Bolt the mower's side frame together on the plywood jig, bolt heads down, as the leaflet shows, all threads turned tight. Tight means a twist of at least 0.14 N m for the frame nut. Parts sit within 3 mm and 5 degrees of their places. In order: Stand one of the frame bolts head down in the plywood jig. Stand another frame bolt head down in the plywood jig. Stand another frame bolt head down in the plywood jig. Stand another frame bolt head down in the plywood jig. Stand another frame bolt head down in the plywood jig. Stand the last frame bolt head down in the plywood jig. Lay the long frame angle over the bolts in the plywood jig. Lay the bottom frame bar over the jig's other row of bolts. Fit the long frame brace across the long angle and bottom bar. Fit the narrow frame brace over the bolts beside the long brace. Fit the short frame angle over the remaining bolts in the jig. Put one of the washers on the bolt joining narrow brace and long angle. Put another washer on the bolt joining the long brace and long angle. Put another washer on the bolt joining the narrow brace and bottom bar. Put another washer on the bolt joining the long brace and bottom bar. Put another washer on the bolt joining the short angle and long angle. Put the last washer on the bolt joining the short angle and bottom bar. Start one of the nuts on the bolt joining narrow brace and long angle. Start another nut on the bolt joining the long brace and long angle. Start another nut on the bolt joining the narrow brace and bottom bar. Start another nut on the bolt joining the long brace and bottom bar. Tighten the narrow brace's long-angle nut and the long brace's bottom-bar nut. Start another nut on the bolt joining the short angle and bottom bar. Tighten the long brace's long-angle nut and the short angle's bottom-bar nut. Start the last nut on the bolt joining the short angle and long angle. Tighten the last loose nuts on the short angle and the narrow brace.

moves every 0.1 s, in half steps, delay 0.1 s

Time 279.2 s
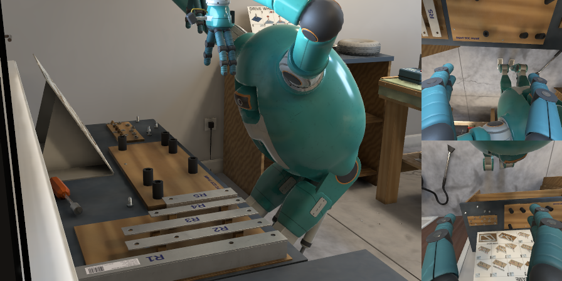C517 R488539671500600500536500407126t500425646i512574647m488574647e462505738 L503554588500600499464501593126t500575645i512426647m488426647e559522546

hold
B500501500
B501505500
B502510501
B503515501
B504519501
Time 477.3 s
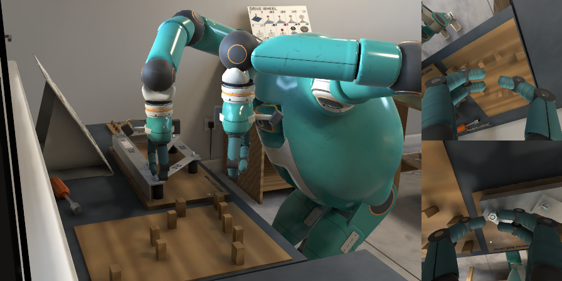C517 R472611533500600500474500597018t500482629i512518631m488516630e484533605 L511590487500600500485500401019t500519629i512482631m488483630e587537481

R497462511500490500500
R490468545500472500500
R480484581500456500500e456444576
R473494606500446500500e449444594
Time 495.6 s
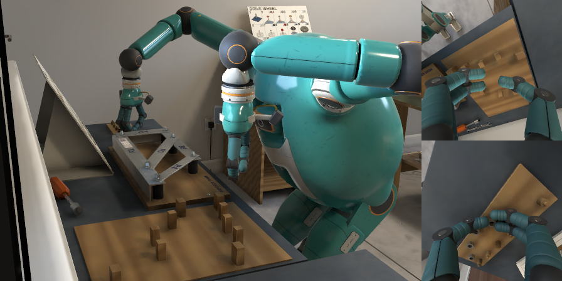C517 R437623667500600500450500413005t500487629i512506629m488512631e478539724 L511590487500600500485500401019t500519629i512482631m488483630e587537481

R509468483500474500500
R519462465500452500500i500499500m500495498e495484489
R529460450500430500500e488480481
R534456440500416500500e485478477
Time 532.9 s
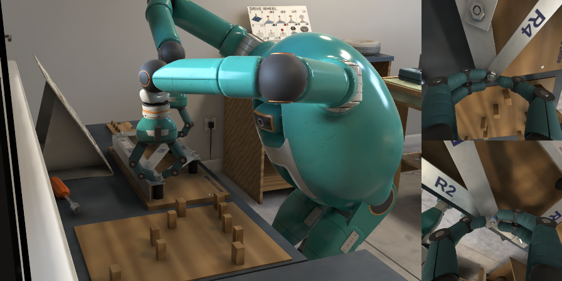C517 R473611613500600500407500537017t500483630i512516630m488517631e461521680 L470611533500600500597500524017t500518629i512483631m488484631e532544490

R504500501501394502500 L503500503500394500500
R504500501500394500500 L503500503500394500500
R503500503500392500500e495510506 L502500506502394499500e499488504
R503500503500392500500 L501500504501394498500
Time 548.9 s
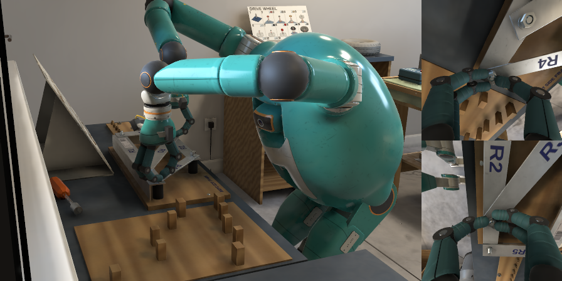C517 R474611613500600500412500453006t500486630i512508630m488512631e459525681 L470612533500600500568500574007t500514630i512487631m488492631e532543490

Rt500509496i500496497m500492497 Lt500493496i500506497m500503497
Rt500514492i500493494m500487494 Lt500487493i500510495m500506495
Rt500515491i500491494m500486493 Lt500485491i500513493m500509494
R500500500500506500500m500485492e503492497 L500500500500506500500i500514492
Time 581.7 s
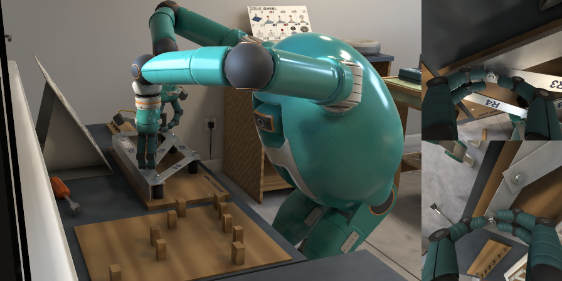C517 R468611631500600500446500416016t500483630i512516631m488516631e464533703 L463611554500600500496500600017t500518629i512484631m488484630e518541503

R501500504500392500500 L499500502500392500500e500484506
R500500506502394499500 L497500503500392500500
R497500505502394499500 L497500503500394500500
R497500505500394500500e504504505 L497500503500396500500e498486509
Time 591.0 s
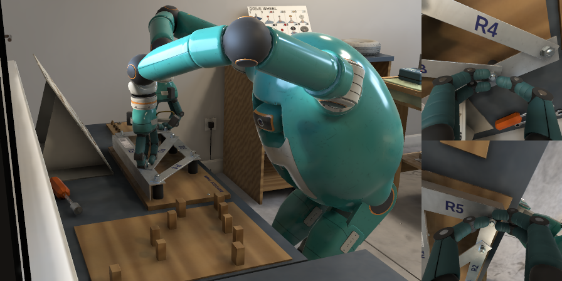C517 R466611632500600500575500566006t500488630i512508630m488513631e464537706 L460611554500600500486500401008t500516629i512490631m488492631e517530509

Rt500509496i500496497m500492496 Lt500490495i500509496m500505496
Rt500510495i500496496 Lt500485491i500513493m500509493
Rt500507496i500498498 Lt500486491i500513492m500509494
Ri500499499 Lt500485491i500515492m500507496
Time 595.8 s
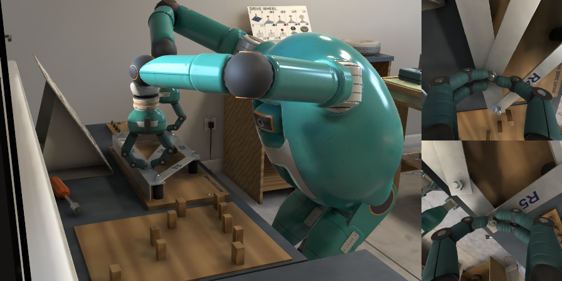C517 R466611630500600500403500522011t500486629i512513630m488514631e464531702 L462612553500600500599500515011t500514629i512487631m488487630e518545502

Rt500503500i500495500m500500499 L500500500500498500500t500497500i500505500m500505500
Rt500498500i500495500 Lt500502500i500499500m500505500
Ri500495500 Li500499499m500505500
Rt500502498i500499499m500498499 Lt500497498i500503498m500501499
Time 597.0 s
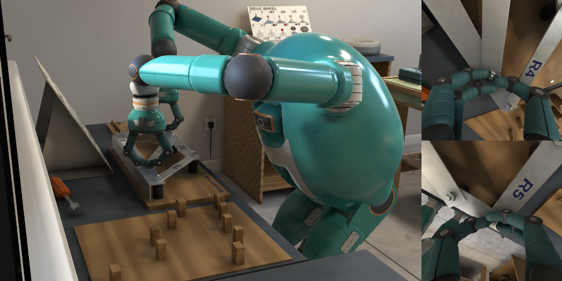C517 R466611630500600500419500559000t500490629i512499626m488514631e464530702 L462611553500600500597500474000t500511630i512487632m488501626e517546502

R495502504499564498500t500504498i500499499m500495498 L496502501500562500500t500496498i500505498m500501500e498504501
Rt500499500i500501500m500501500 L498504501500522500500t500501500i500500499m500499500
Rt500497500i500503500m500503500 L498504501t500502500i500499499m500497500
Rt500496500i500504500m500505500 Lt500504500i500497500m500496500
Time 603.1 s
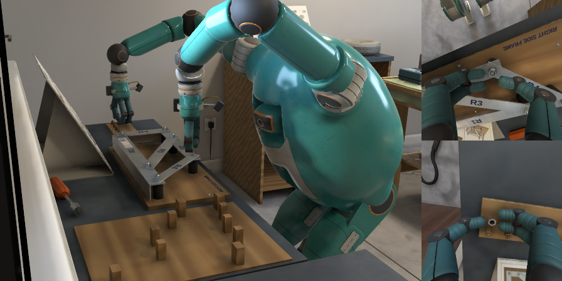C517 R423624692500600500555500417019t500481629i512517631m488517631e484542729 L487608575500600500495500400020t500519629i512482631m488482631e521515516

R500502500500502500500t500505500i500495500m500495500
Rt500503500i500495500m500495500
R500502500500500500500t500503500i500495500m500495500
Rt500503500i500495500m500495500
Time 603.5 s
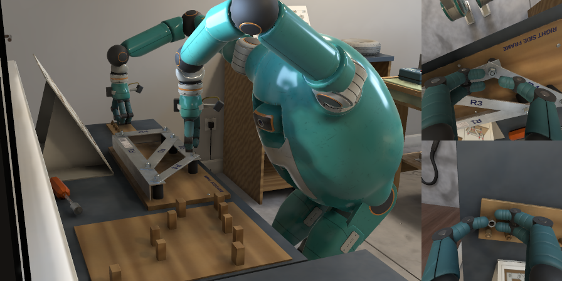C517 R423624691500600500555500416009t500486629i512512630m488513630e483542729 L487608575500600500495500400020t500519629i512482631m488482631e521515516

Rt500498500i500495500m500501500
Ri500495500
Rt500501499i500500499m500498499
Rt500504498i500500499m500497499
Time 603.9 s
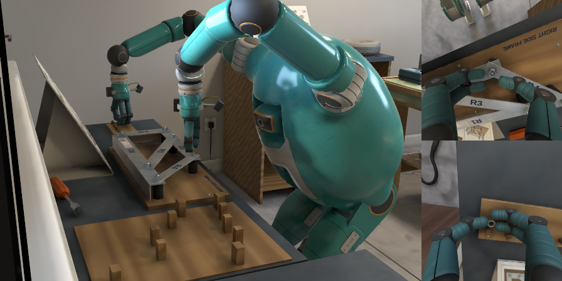C517 R423624691500600500555500416006t500485629i512506630m488512630e483542729 L487608575500600500495500400020t500519629i512482631m488482631e521515516

Rm500496499
hold
Rt500503499
R500500500
R500494500
R500484500500498500500
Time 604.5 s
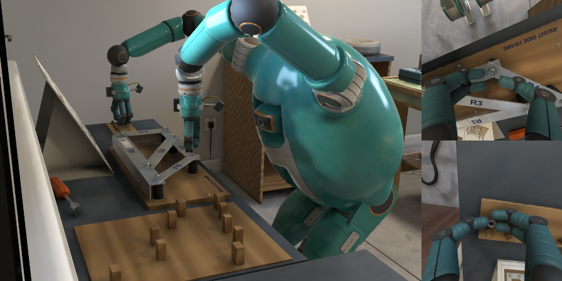C517 R423624691500600500555500416005t500487629i512507630m488511630e483542729 L487608575500600500495500400020t500519629i512482631m488482631e521515516

R503470491500488500500
R506460477500476500500
R510446455500452500500
R512434436500432500500
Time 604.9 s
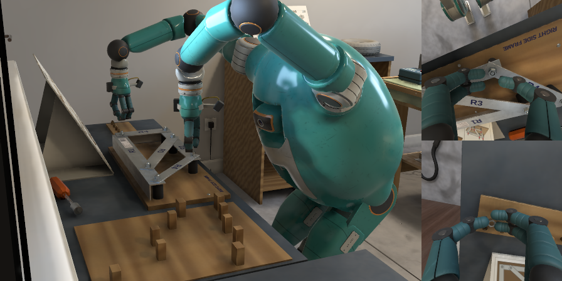C517 R424620690500600500560500420005t500487629i512507630m488512631e484541730 L487608575500600500495500400020t500519629i512482631m488482631e521515516

R516436420500420500500
R520446411500412500500e473478471
R521464400500410500500
R523480387500408500500
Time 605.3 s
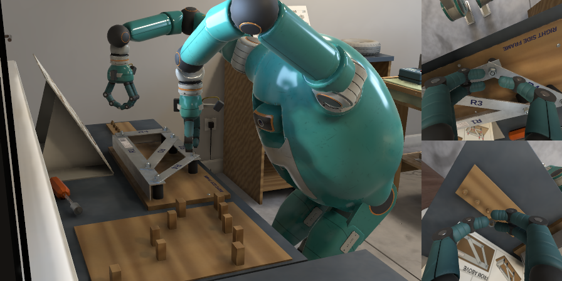C517 R427605673500600500595500469005t500487629i512507630m488512631e480538725 L487608575500600500495500400020t500519629i512482631m488482631e521515516

R526496382500408500500 L500502500
R524500383500410500500e448482430
R524504389500414500500e451484427
R523506393500420500500e455490426
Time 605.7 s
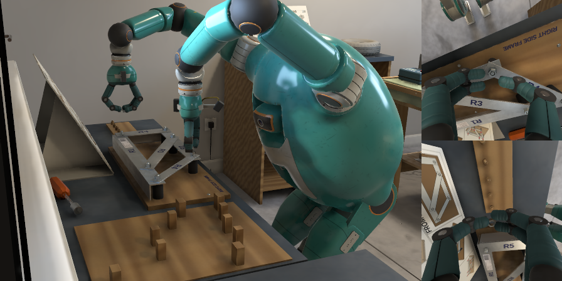C517 R433603647500600501592500538005t500487629i512507630m488512631e469534712 L487608575500600500495500400020t500519629i512482631m488482631e520515516

R521510402499424498500e460496426
R516512414499430498500i500499500m500495498e466502433
R512510436498446501500e477502450
R508506458498466501500
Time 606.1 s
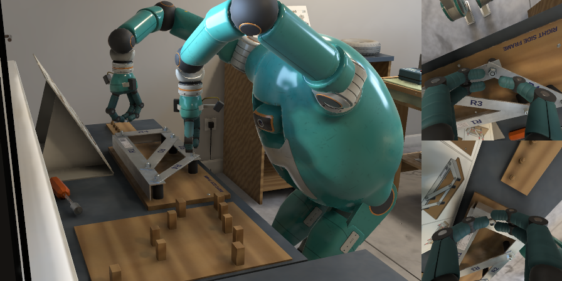C517 R437604628500600501561499579005t500487629i512507630m488512631e460533696 L487608575500600500495500400020t500519629i512482631m488482631e520516516

R505502482498484501500
hold
hold
R500500500500500500500
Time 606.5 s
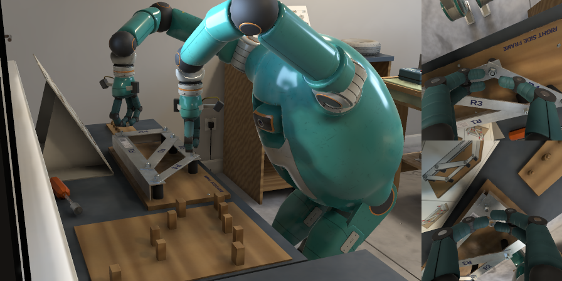C517 R439605620500600500542500591005t500487629i512506630m488511631e458533692 L487608575500600500495500400020t500519629i512482631m488482631e520516516

hold
hold
hold
R485508500
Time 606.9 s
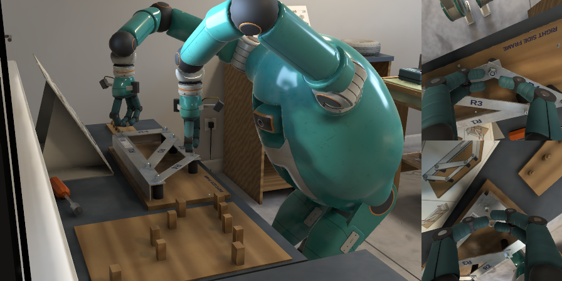C517 R439605620500600500542500591005t500487629i512506630m488511631e458533692 L487608575500600500495500400020t500519629i512482631m488482631e520516516

R474516497
R478518496
R489516497
R498514501
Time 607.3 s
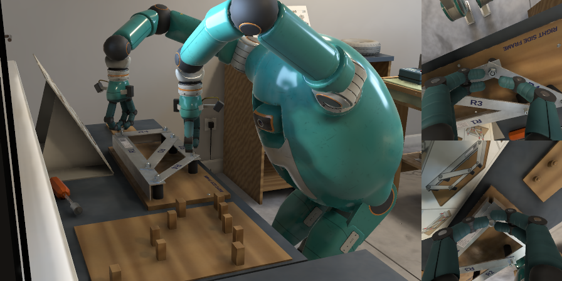C517 R435608620500600500542500591005t500487630i512506630m488511631e457535690 L487608575500600500495500400020t500519629i512482631m488482631e520516516

R500512500
Rt500503499i500499500
R500504500
hold
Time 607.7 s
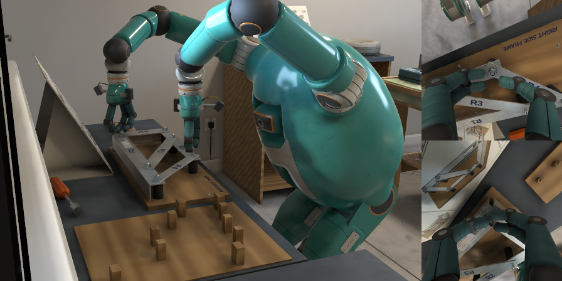C517 R435610620500600500542500591003t500487629i512505630m488510630e457536690 L487608575500600500495500400020t500519629i512482631m488482631e520515516

Rt500503499
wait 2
Rt500501500m500498500
Rt500499500m500499500
Rt500498500i500502500m500501500
Rt500497500i500503500m500503500
Rt500496500i500505500m500505500
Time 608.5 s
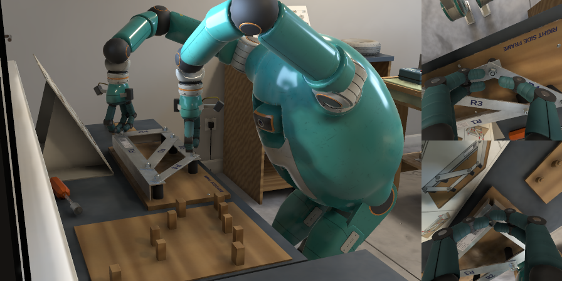C517 R435610620500600500542500591004t500487629i512505629m488510630e457536690 L487608575500600500495500400020t500519629i512482631m488482631e520516516

Rt500493501i500510500m500507500
R501498498t500496500i500510501m500506500
R501496498t500498500m500503500
R501496498
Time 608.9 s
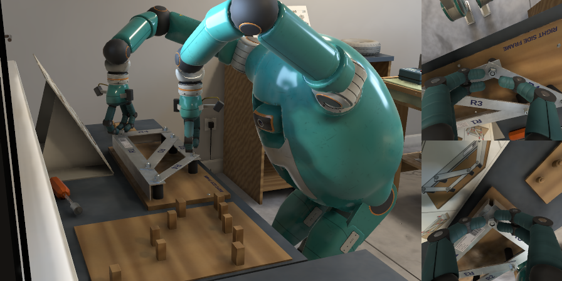C517 R435611620500600500542500591017t500481630i512513630m488517630e457536690 L487608575500600500495500400020t500519629i512482631m488482631e520516516

R499498498
hold
hold
hold
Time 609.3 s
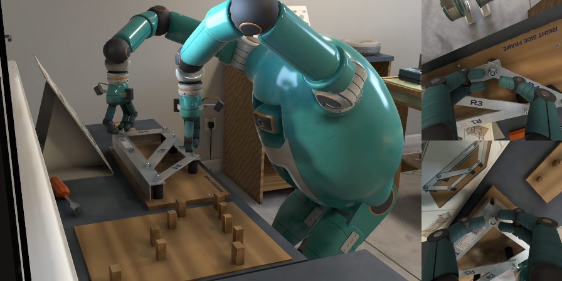C517 R435610619500600500542500591019t500481629i512517630m488518630e457536689 L487608575500600500495500400020t500519629i512482631m488482631e520516516

R501500502500512500500 L500500500500510500500
R501500502500522500500t500505500i500496500m500496500 L500502500500520500500
R499500502500516500500t500506500i500495500 L500502500500530500500
R498500501500506500500m500496500 L502502499500536500500
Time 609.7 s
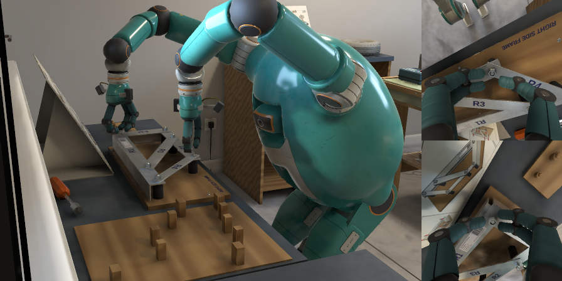C517 R435610619500600500551500586016t500483629i512516630m488516630e457536690 L487608575500600500485500401020t500519629i512482631m488482631e520516516

R500500500t500504500i500495500m500496500 L502504499500532500500
Rt500503500i500495500m500496500 L500504500500526500500
Rt500503500i500495500m500501500 L500508500500514500500
Rt500503500i500495500 L500514500t500496500i500504500m500504500
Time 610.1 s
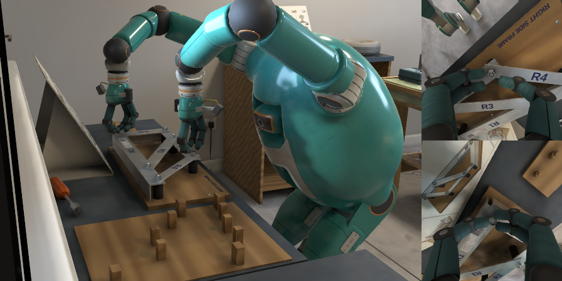C517 R435610619500600500552500586006t500488630i512510630m488513631e457536690 L487609575500600500464500407020t500519629i512482631m488482631e520518515

Rt500498500i500495500 L500512500500500500500t500495500i500505500m500505500
Rt500501498i500499499m500498499 Li500505500m500505500
Rt500504497i500498498m500494498 Lt500497500i500505500m500505500
Rt500508496i500497497m500492497 Lt500497500i500505500m500505500
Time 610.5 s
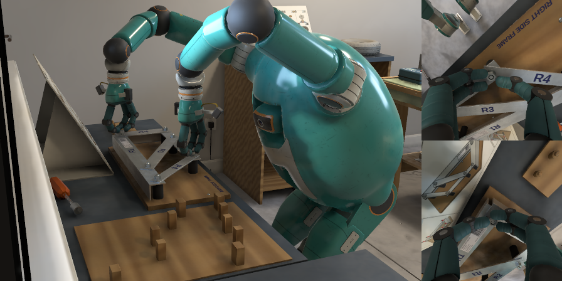C517 R435610619500600500552500586004t500488629i512506630m488514630e457536690 L487611575500600500463500407011t500515629i512486631m488487631e519519515

R500502500 Lt500497500i500501500m500505500
R500502500500506500500t500507496m500492497 Lt500497500m500505500
R501504502500544500500t500507495i500498499m500491496e502492499 Lt500501500i500499499m500505500
R503504503500586500500t500508495i500498499 Lt500499499i500503498m500501499
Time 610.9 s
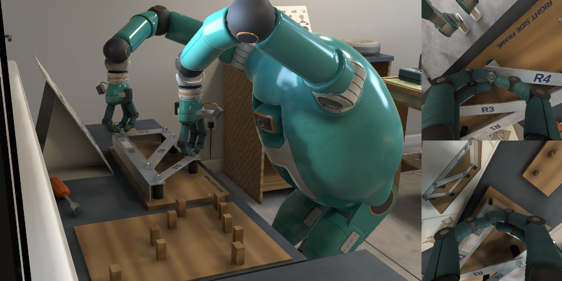C517 R435610619500600500557500582002t500490629i512503628m488514631e457536690 L487611575500600500463500407006t500512630i512487631m488492631e519519515

R504504505500606500500i500498499m500490495e504488499 Lt500496497i500507497m500503497
R505502503499608498500t500509495i500498499m500489495 L500502500500508500500t500491495i500509496m500505496
R507502502499608498500i500498499 L501500502500546500500t500491495i500509496
R506504500500608500500e503488497 L501500502500586500500t500491495i500510496m500505498
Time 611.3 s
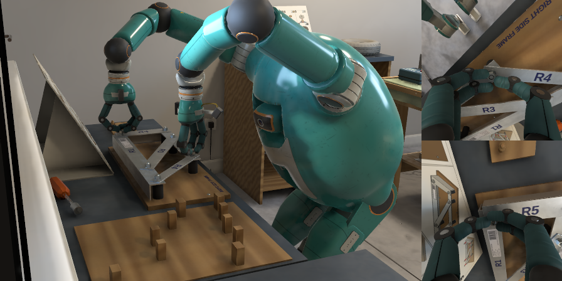C517 R435610620500600500598500519001t500490629i512501627m488514631e458533690 L487611575500600500457500410003t500512629i512488631m488496628e519519515

R506504498500608500500 L502500501500602500500t500490494i500511495
R508504498500610500500e502488493 L504502501501606502500i500512494e497518490
R507504496500610500500e505484494 L504502501501608502500i500513494m500502500
R505504494499608498500e502490491 L504502501500608500500
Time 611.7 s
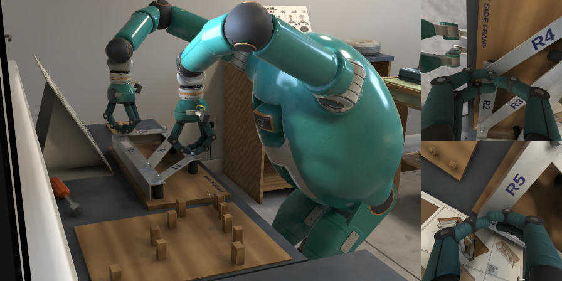C517 R436610620499600500580501440000t500490629i512501627m488514631e458531689 L488611576500600500406500465000t500511629i512487631m488500627e518523512

R504504493499608498500 L506502498500606500500
R503504491500608500500e500490487 L505502496500608500500
R502504491500608500500e502484487 L505502496500608500500
R502504491500608500500e502486485 L505502494500608500500
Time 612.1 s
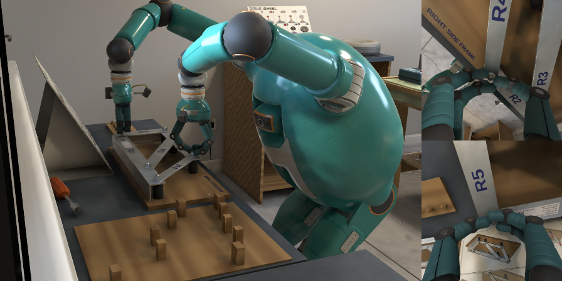C517 R437610620500600500512500401000t500490629i512501627m488514631e459529688 L489610576500600500410500544000t500511629i512487632m488500627e517528510

R499504490498608501500e502486487 L502502493500608500500e502514491
R497504490498610501500e502488485 L502502493501608502500
R495504491500608500500e502488485 L502502491501608502500
R495504491500608500500e502488485 L500502492500608500500
